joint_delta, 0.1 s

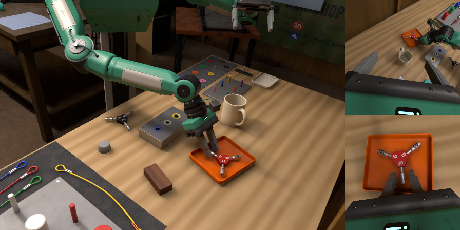R joints 64 -12 -71 47 -139 57 24, 748 214 843, 47 32 -82, 57 -82 1, 30. L joints -10 69 38 135 -104 75 18, 480 420 1137, 75 -20 -63, -27 -96 0, 110. Torso joints 638. Camera 1330 -94 1429, -78 23 -58, 24 97 6

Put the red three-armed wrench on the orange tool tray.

R504502502504502505500500
